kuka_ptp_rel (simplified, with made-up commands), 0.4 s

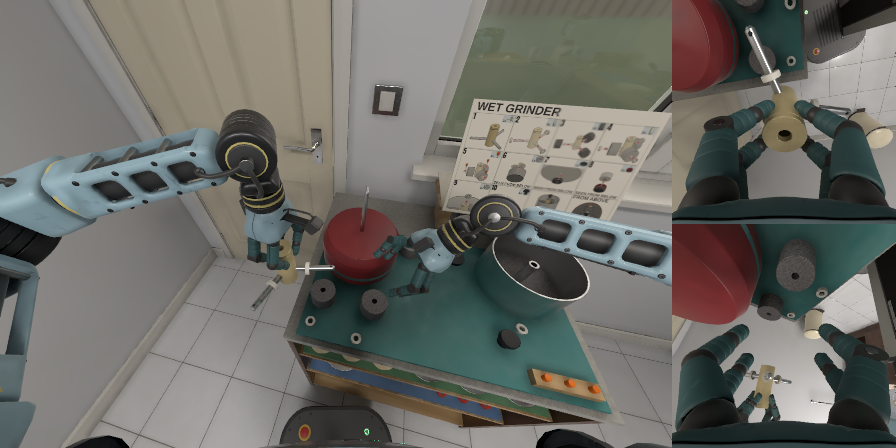R joints 99 71 -108 124 -63 52 24, 389 -125 1015, -2 63 -78, -96 -22 -16, 72, tips 19 -44 131, 19 44 131, -19 44 131, -19 -44 131. L joints 96 40 -82 117 -80 99 -125, 388 100 1089, 0 0 -100, -92 40 0, 18, tips 19 18 130, 19 -17 130, -19 -16 130, -19 16 130. Torso joints 743. Base. Camera 134 -2 1443, 68 -1 -73, -1 -100 0

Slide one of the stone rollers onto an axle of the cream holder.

R: PTP_REL {A1 5.59, A2 -17.40, A3 -1.09, A4 -2.00, A5 -9.54, A6 13.02, A7 2.33}
R: GRIP(71.8)
L: PTP_REL {A1 -0.08, A2 0.03, A3 -0.06, A4 0.05, A5 -0.10, A6 -0.08, A7 0.00}
L: GRIP(3.1)
